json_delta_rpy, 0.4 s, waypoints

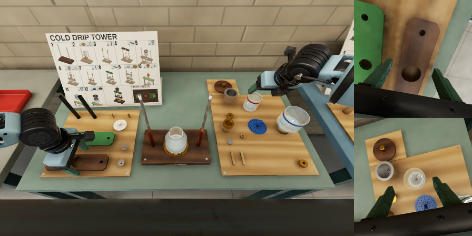R 607 -321 135, 44 1 -90, 0 -100 -1, 76. L 378 332 35, -2 1 -100, -100 0 2, 80. Base. Head 0 55. Camera 179 0 569, 57 0 -82, 0 -100 0

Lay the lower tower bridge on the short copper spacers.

{"right": {"position": {"x": -0.5, "y": 0.1, "z": -0.8}}, "left": {"position": {"x": 0.1, "y": 0.4, "z": -9.1}, "rotation": {"roll": -0.1, "pitch": -0.2, "yaw": 0.0}}, "base": {"forward": 0.2, "left": 0.0, "turn_left": 0.0}}
